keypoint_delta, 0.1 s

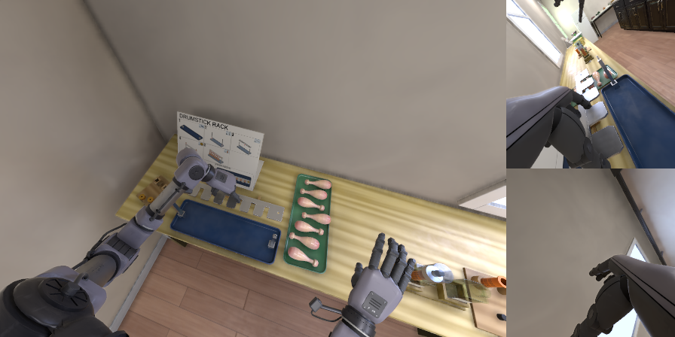R 296 523 78, 53 45 71, 25 -89 38, 96, tips 15 -12 123, 26 105 124, 5 106 125, -16 106 122, -40 102 103. L -103 706 318, 1 100 0, -98 1 20, 58, tips 14 3 125, 25 -95 126, 5 -45 63, -12 -43 55, -28 -40 51. Base. Camera 877, 0 84 54, 100 0 0

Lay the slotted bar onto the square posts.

R500500500i500500500r500500500 L499476476515499495484499500t504467500i498531499m500500500r500501500l500500500
